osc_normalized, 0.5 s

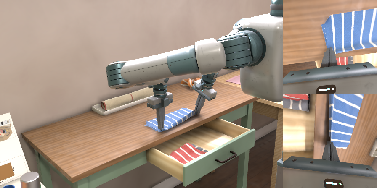R 541 -118 887, 34 0 -94, 94 -1 34, 3. L 536 159 888, 0 0 -100, -1 -100 0, 1. Base. Camera -589 1182 1622, 73 -59 -34, -64 -77 -4

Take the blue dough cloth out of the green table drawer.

[0.000, 0.000, 0.000, 0.000, 0.000, 0.000, 0.96, -0.019, 0.004, 0.044, -0.002, -0.185, -0.002, 0.99, 0.000, 0.000, 0.000]
